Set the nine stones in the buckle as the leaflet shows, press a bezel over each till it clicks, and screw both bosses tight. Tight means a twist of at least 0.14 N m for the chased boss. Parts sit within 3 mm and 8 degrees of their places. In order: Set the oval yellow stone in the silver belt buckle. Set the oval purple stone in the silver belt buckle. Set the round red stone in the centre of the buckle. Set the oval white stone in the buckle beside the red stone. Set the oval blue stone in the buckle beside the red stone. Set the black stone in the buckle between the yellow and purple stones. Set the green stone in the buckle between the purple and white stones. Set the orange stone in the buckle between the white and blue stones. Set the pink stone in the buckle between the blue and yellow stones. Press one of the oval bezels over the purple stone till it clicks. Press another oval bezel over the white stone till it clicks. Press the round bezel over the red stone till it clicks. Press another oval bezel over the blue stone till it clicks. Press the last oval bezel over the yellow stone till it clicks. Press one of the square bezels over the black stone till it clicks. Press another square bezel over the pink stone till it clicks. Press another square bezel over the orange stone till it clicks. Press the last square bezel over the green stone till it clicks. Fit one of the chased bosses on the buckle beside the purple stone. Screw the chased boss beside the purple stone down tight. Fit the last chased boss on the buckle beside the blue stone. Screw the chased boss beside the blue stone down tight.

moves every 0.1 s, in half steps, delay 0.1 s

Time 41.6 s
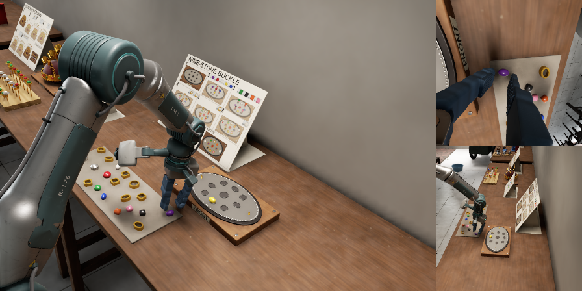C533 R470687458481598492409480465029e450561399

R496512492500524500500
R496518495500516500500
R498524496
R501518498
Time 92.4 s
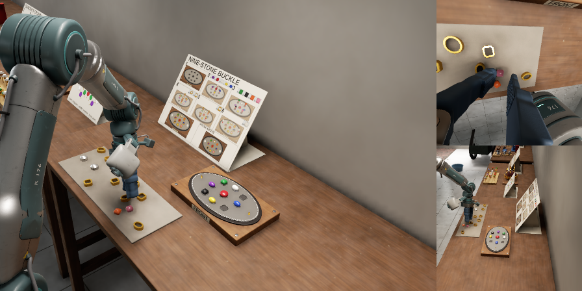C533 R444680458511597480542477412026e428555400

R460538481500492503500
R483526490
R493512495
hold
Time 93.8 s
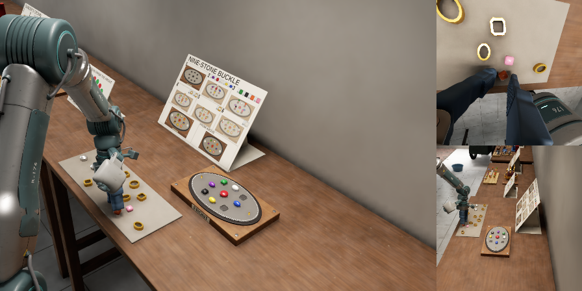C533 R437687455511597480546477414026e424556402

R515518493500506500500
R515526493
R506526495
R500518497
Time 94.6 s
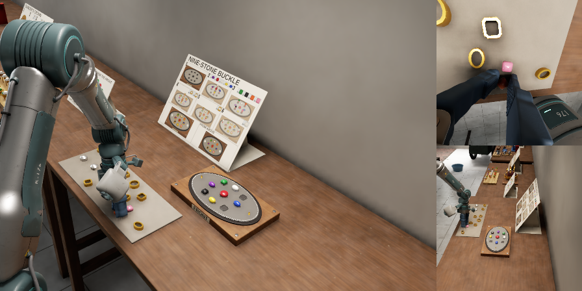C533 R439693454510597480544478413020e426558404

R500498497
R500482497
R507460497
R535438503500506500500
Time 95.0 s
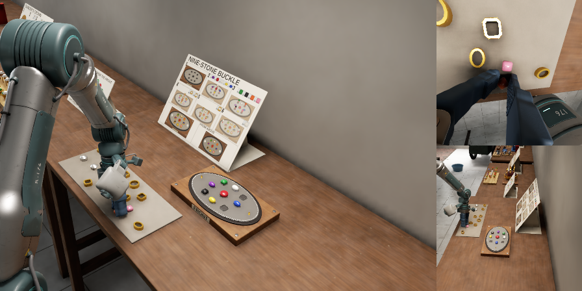C533 R439691454510597480544477413020e425558404

R567430509500512500500
R597440515500516500500
R614454515500520500500
R623468517500522500500
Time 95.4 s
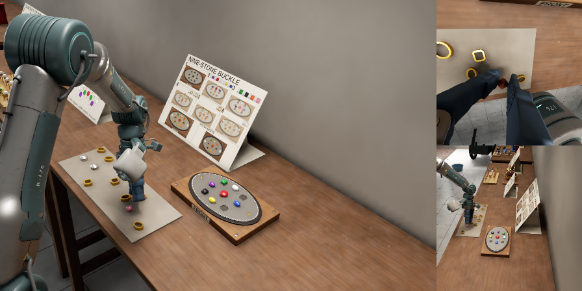C533 R454678456508597479536477410020e431554399

R625478518501522498500
R626484519501522498500
R626488519500522497500
R628494517500522497500
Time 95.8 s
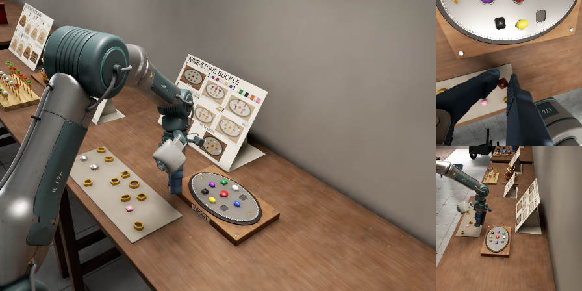C533 R481674461504597478521478405020e444559400

R626498519502522497500
R628504520502522497500
R626508519501520498500
R618516518501520498500
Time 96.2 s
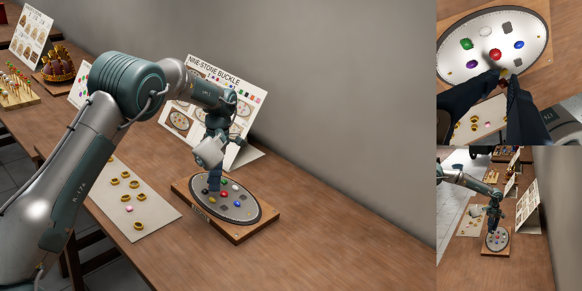C533 R507674465501597477505477403020e459571405

R604522516501518498500
R575526512502512497500
R544528507501508498500
R517516504
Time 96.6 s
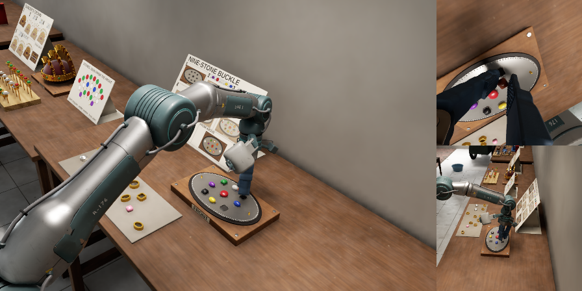C533 R527679468498597478494478403020e472588409

hold
hold
hold
hold
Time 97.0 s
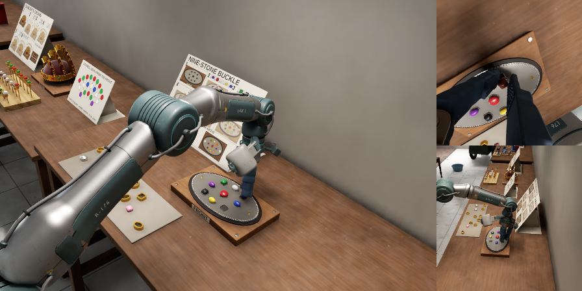C533 R528681468498597478493478403020e474591409

hold
R496498499
R494498498
hold
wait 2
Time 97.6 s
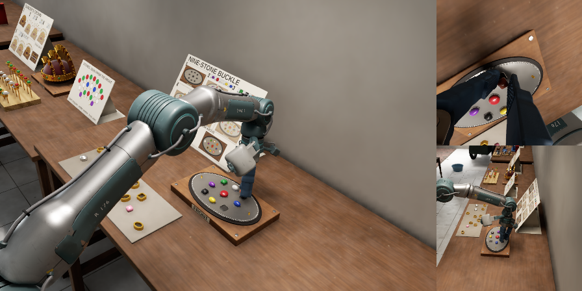C533 R528681468498597478493478403020e474591410

R501508498498498499500
R501518498
R500518500498498499500
R498512499
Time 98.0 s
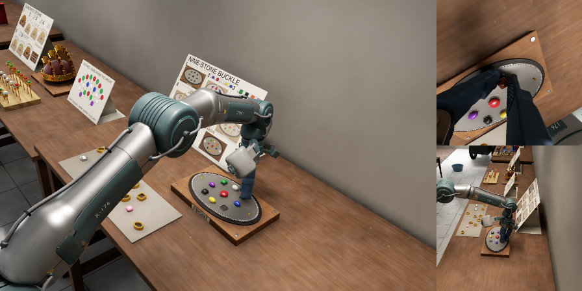C533 R528683468499597477494477403020e474592410

R500506497
R500502497
R500500497
hold
hold
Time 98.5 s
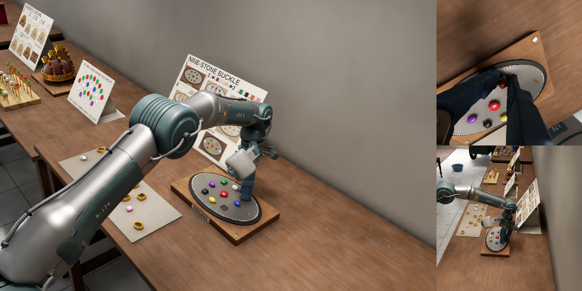C533 R528685468499597477494477403020e474593411

R498500499500500500510
R498500499500500500506
hold
hold
R497490498
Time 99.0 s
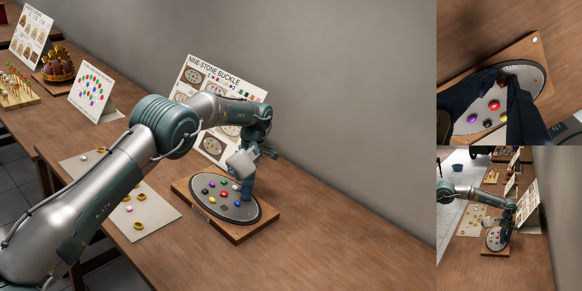C533 R528685468499597477494477403026e474594411

R497472498
R475456494
R437454489500504500500
R403460487
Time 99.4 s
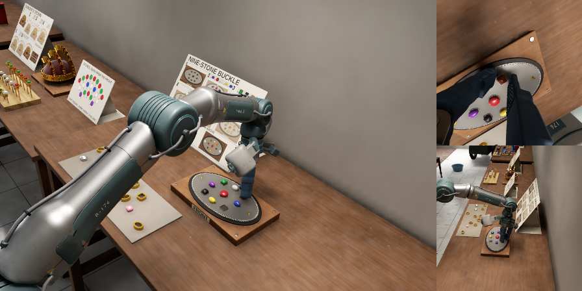C533 R528682468499597477494477403026e473590410

R386472485500506500500
R380482483500506500500
R378488482500506500500
R378492484499506502500
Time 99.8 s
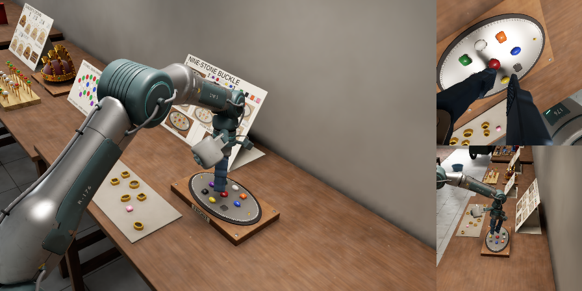C533 R505675465499597477490477403026e460573406

R380498483500506503500
R380502483500506503500
R378506482500506503500
R380510483499506502500
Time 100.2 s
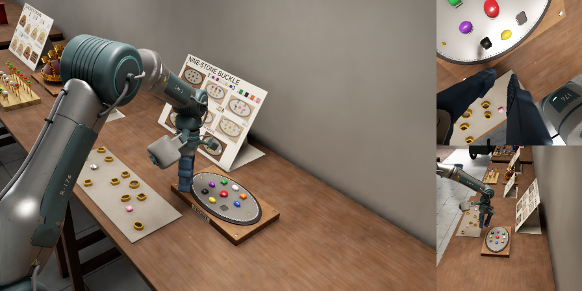C533 R480675462498597478486478403026e448562402

R380516483499506502500
R386524485500506503500
R396534484500504503500
R420538487
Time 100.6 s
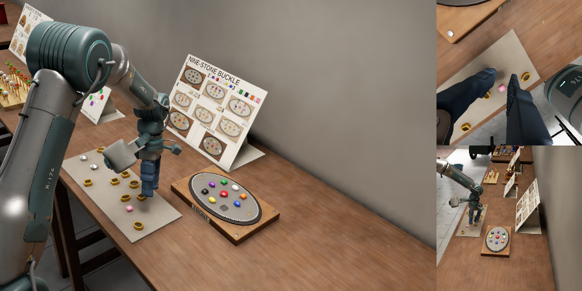C533 R455679459497597478482478404026e436557401

R453538491500502500500
R481528496
R494512498
R500500497500500503500
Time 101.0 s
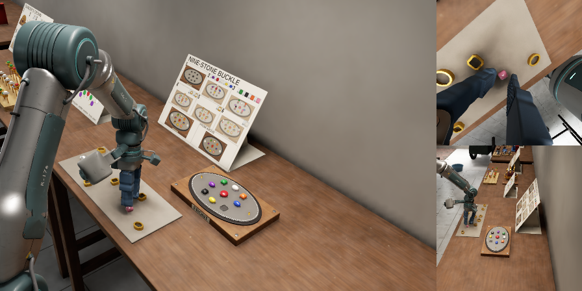C533 R443686458497597478481478404026e431559404

hold
hold
R506508492
R509520487
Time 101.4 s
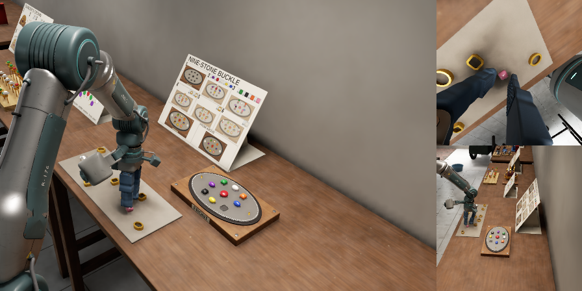C533 R443687458496597478481478404026e432559404

R509528487
R503526492
R500516497
R498506499500498500487
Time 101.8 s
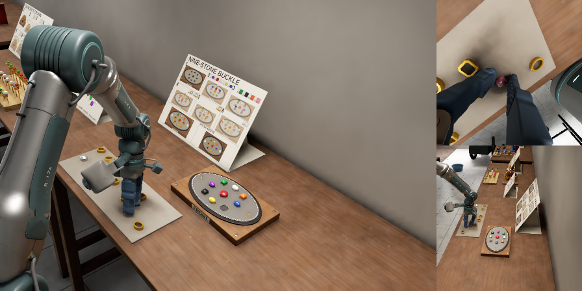C533 R444691456496597478481477404026e433561406

R500504497
R500504497500500500500
hold
R501498496
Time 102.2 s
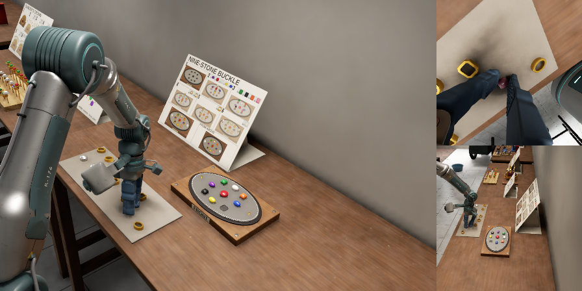C533 R444693456496598478481478404020e433561406

R501482496
R505462496
R527440497500498500500
R553428498
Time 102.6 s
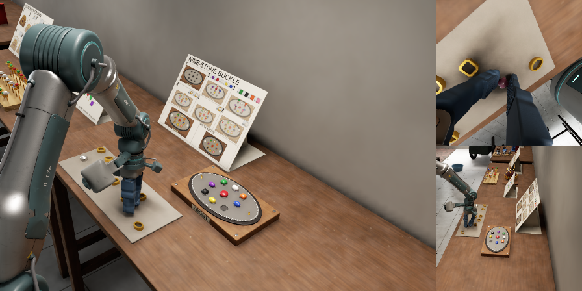C533 R445690456496597478481478404020e433559404

R583436498500496500500
R603450497500494500500
R614468498500494500500
R619476499498494499500
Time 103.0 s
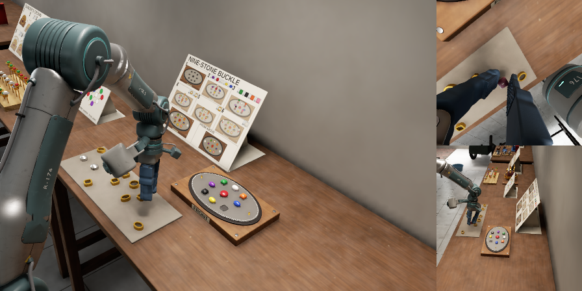C533 R460677456496598478484478404020e439556399

R620486497500494497500
R618492496501494498500
R618500496501494498500
R617506498500494497500
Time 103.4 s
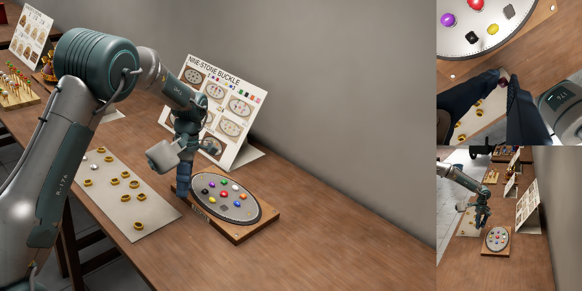C533 R485674456497597478488477403020e450560399

R610514497500494497500
R597522498
R568528497501496498500
R540528499
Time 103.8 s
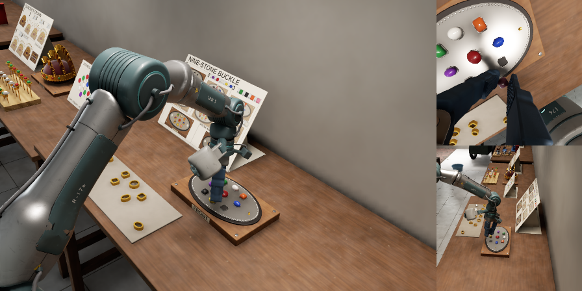C533 R508677455497597477492477403020e462569401

R514516500
hold
R497498500501500498500
hold
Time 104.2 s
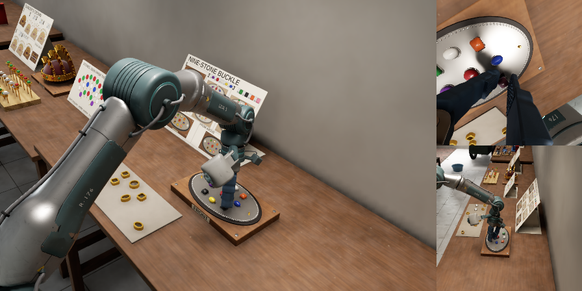C533 R513681455498597477493477403020e465572402

R498500499
R497508498500498500500
R497518498
R497518498500498500500
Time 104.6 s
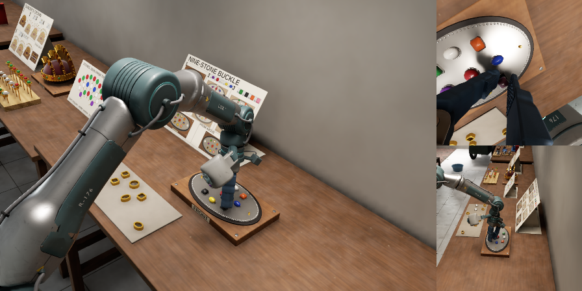C533 R513681456499597478493478403020e465572402

R498512499
R500506497
R500504497
hold
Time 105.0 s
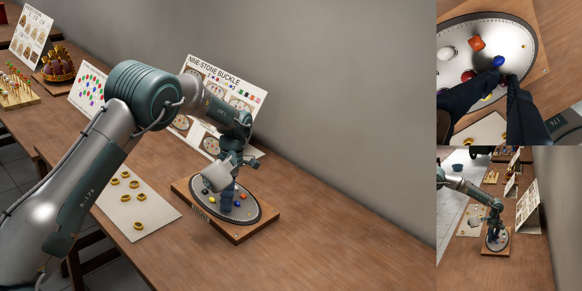C533 R513685456499597478494478403020e466574403

hold
R498500499500500500510
R498500499500500500504
hold
hold
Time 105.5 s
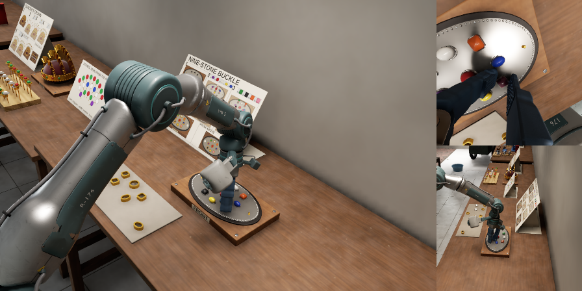C533 R513685456499597477494477403024e466574403

R497490498
R497472498
R477456491501490498500
R440450481503478500500
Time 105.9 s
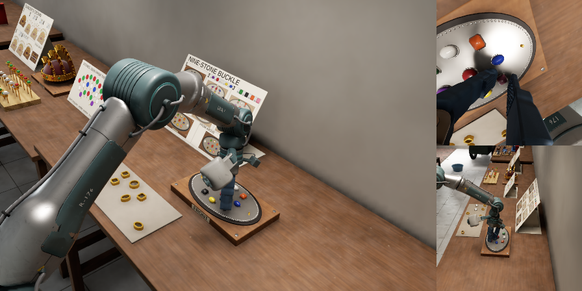C533 R513682455499597478495478403024e465573402

R407458473503466500500
R388470467503458500500
R381486467503456502511
R380496466503456502500
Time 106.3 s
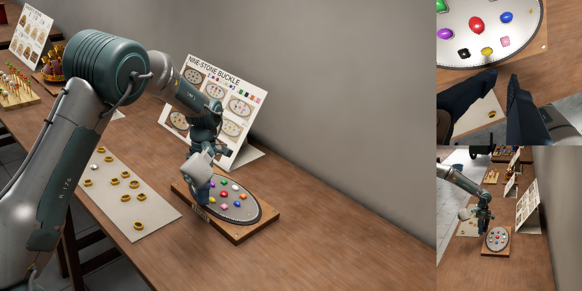C533 R496675451504598480516480403024e453559395

R380504466503456502500
R380512466502456504500
R386524467502458504500
R398536471502462504500
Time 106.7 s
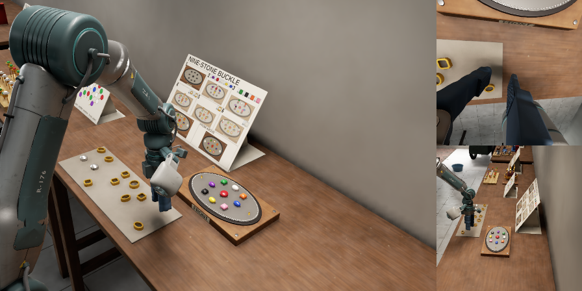C533 R468677443510598485550482415035e439549388

R423542477500470503500
R453542486500482503500
R480532493
hold
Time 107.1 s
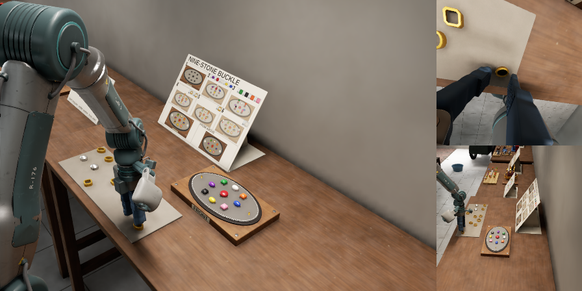C533 R454686440511599488565484426035e432548389

R500500497
hold
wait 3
R502498497
hold
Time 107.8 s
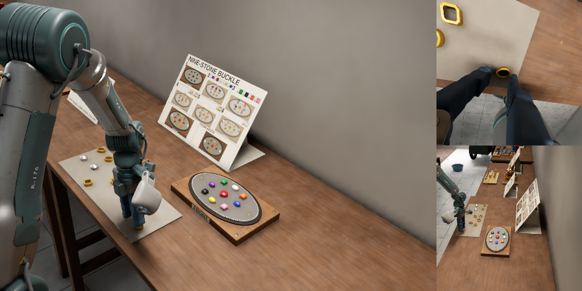C533 R454687440511599488565484425035e432548390

hold
hold
R508510499500496500500
R516522499500494500500
R514528498
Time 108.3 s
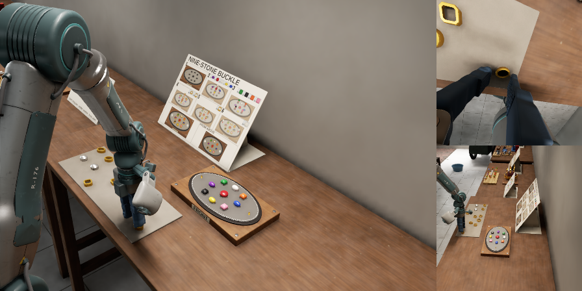C533 R454687440511599488565484426035e432549391

R507524497503498500500
R501514496
R500504497500500500480
R500502497498500499500
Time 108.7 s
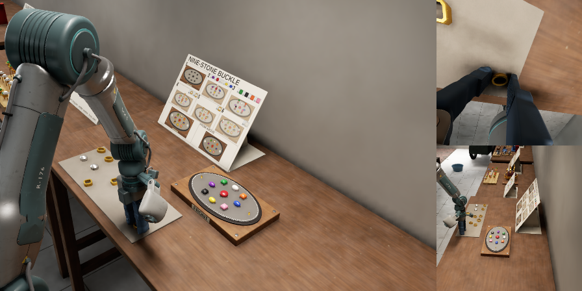C533 R456692440511599489567485427035e434551393

hold
hold
R500496497
R500480497
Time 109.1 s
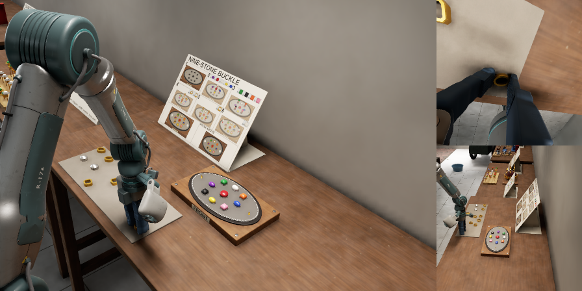C533 R456693440511599489567484427028e434551394

R504458501
R524434517500504500500
R550424540500508500500
R575434561500514500500
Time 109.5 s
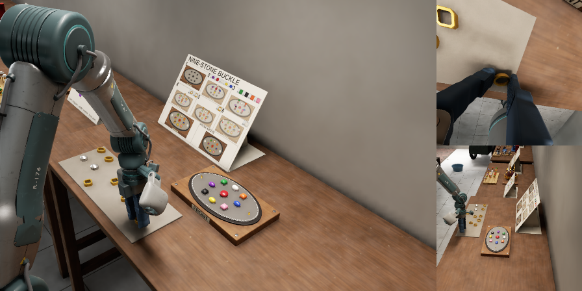C533 R458685441511599489566484427028e434549390

R590454574500516500500
R598470580500516500500
R601482582501516498500
R603492583501518498500
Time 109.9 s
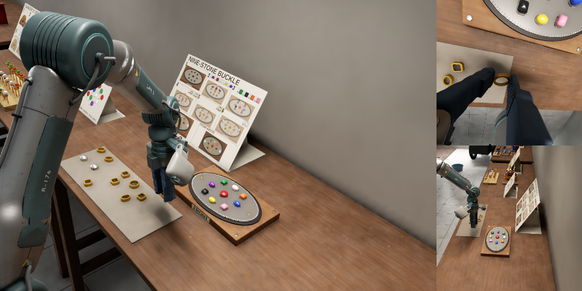C533 R475675456509599487558484420028e441553394

R601502582501518498500
R595514577503516500500
R583522569504514498500
R560528547502510497500
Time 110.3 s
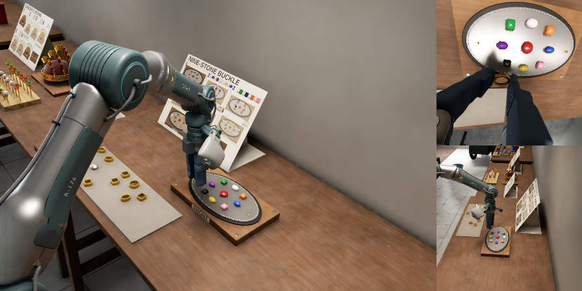C533 R496675473507599485548484414028e453568406

R535530527501506498500
R513520509
R504506501
hold
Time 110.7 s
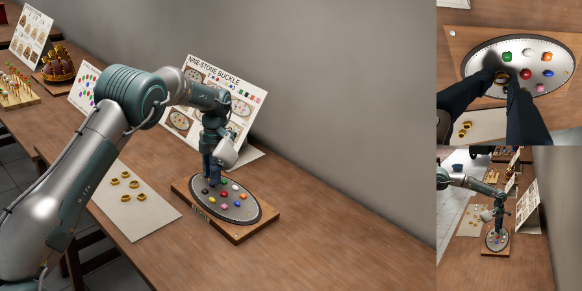C533 R505681480507599485543484411028e459579412

hold
R498502499
R498508499
R498514499
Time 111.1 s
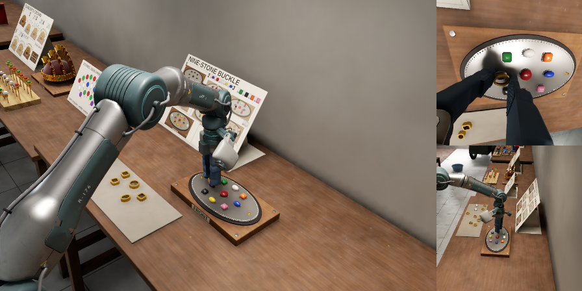C533 R505681480507599486544484411028e459579412

R500518497
R500514497
R500506497
R500500497
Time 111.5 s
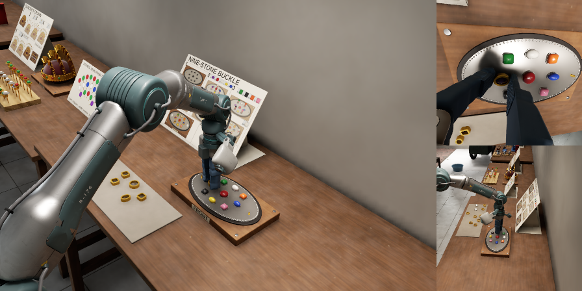C533 R505685480507599486544484411028e459581413

hold
hold
R501504498
R501512498
R500516497
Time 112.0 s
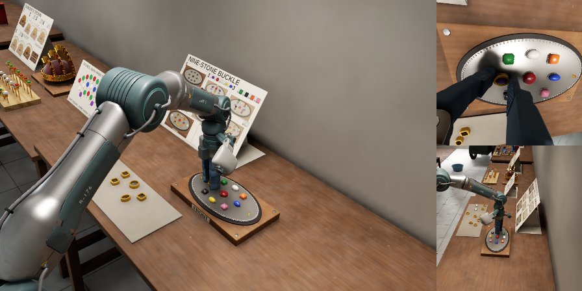C533 R505685480507599486544484411028e459581413

R500520497
R500522497497500500500
R501518498
R501510498
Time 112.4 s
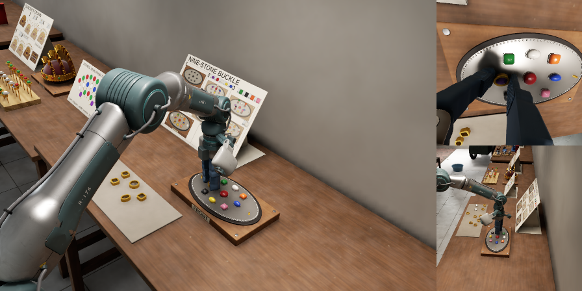C533 R505685480507599486544485411028e460582413

R501502498
R501496498
R501492498
hold
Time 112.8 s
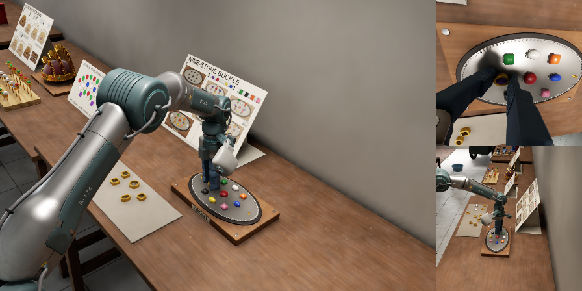C533 R505685480506599486544484411028e460582413

hold
R501494498
R501496498500500500510
R501496498500500500505
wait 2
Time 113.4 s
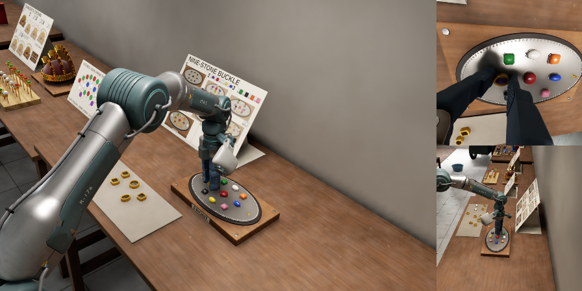C533 R505685480507599485544484412029e460582413

R500496497
R498482496
R491464496
R461454492
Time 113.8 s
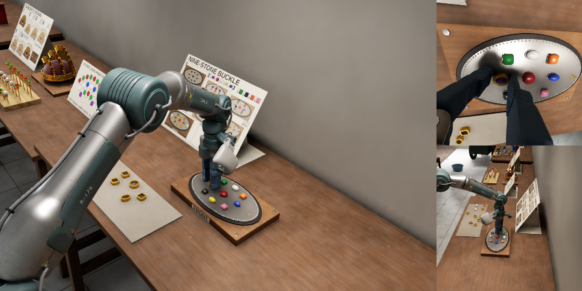C533 R505684480507599485544484412034e459581413

R430454484498502499500
R404464480497504498500
R392476479497504498494
R387488479497504498500
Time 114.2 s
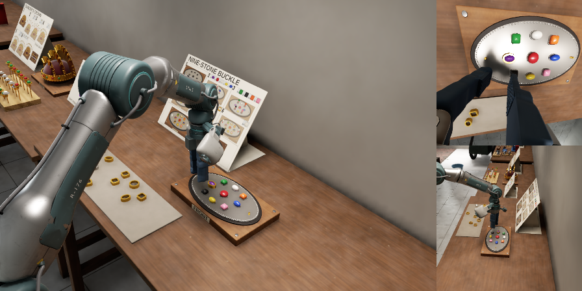C533 R495676478507599485543483411034e452571409

R389494477
R387500479497504500500
R389506477497504500500
R389512477496504499500
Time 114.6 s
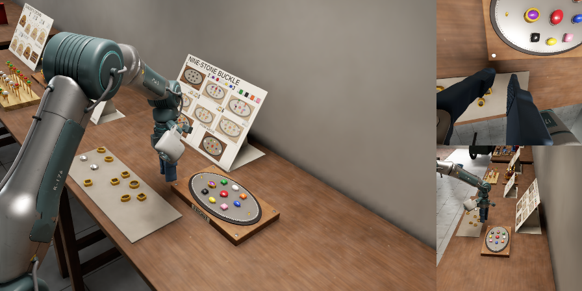C533 R472674474509598483540481410028e439563406

R391520477
R401532481497504500500
R417540482
R445540488499502502500
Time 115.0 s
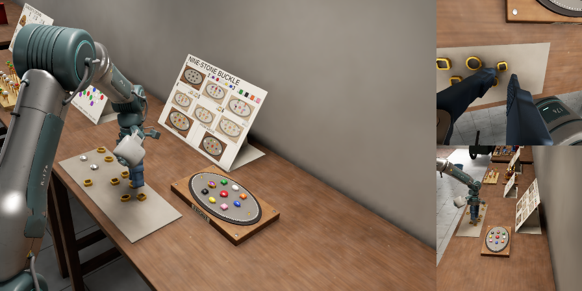C533 R446679470510598481537478410028e429560406

R471534492
R492520494499500502500
hold
hold
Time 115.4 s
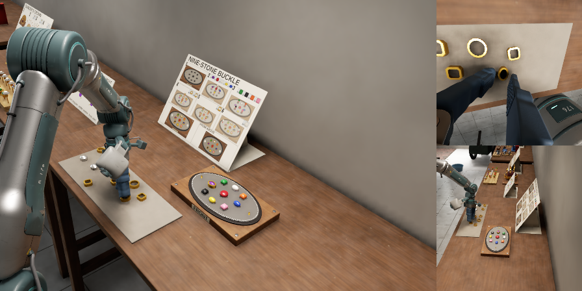C533 R439687468509597480536477410028e425563409

hold
hold
R505508496
R510520493500498500500
R510528493
